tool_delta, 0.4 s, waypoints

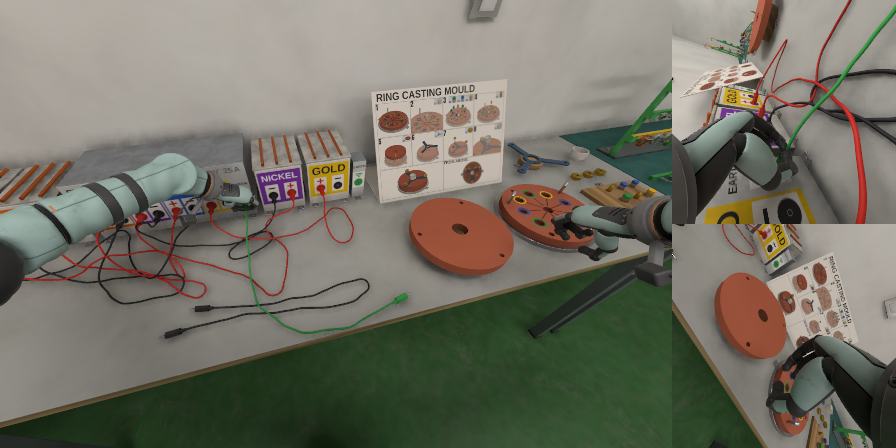R 413 347 286, 28 96 11, -37 0 93, 9, tips 14 24 91, 15 55 91, 6 37 62. L -237 460 503, -10 91 40, -97 0 -25, 0, tips 15 -33 90, 16 -44 91, 6 -38 54. Base. Head 0 34. Camera 507, 0 72 70, 100 0 0

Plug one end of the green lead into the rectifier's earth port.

R500500500500500500501t500500500i500500500m500500500 L500500501500500500511t499510501i498488500m500502508
